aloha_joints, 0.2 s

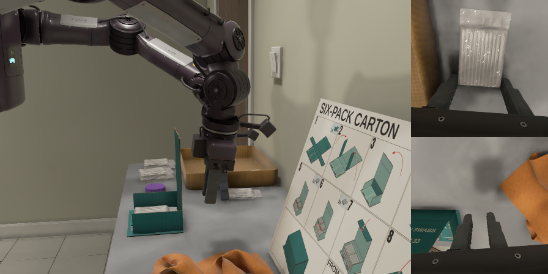R joints 104 39 -122 87 -64 24 -40, 510 -206 109, -13 17 -98, -4 -98 -17, 21. L joints 89 6 -124 55 -57 15 -46, 606 85 15, 7 -1 -100, -20 -98 0, 64. Torso joints 746. Base. Camera 359 -986 373, 18 97 -19, 98 -19 -2
[1.545, 0.105, -2.171, 0.954, -0.992, 0.259, -0.811, 0.58, 1.810, 0.678, -2.129, 1.524, -1.124, 0.411, -0.690, 0.19, 0.746, 0.000, 0.000, 0.000]

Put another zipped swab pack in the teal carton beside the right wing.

[1.544, 0.103, -2.172, 0.951, -0.993, 0.262, -0.812, 0.46, 1.810, 0.678, -2.129, 1.524, -1.123, 0.412, -0.690, 0.19, 0.746, 0.000, 0.000, 0.000]
